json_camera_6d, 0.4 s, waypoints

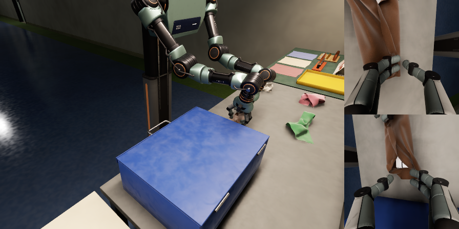R 312 23 977, -2 61 79, 75 53 -40, 34, tips 0 -26 145, 12 25 147, -12 26 147. L 373 -31 1146, -47 72 51, -65 -67 34, 4, tips 0 11 145, 12 -10 146, -12 -10 146. Base. Camera 1458, 0 -84 -54
{"right": {"position": [0.312, 0.023, 0.977], "rotation": [0.661, -0.586, 0.469, 0.751, 0.529, -0.396], "gripper": 0.034, "thumb": [0.000, -0.026, 0.145], "index": [0.012, 0.025, 0.147], "middle": [-0.012, 0.026, 0.147]}, "left": {"position": [0.373, -0.031, 1.146], "rotation": [-0.593, 0.176, -0.786, -0.655, -0.674, 0.343], "gripper": 0.004, "thumb": [0.000, 0.011, 0.145], "index": [0.012, -0.010, 0.146], "middle": [-0.012, -0.010, 0.146]}, "base": [0.000, 0.000, 0.000]}

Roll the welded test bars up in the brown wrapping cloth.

{"right": {"position": [0.311, 0.023, 0.977], "rotation": [0.661, -0.586, 0.469, 0.751, 0.529, -0.396], "gripper": 0.034, "thumb": [0.000, -0.026, 0.145], "index": [0.012, 0.025, 0.147], "middle": [-0.012, 0.026, 0.147]}, "left": {"position": [0.374, -0.047, 1.143], "rotation": [-0.593, 0.183, -0.785, -0.647, -0.689, 0.328], "gripper": 0.015, "thumb": [0.000, 0.017, 0.146], "index": [0.012, -0.015, 0.146], "middle": [-0.012, -0.015, 0.147]}, "base": [0.000, 0.000, 0.000]}
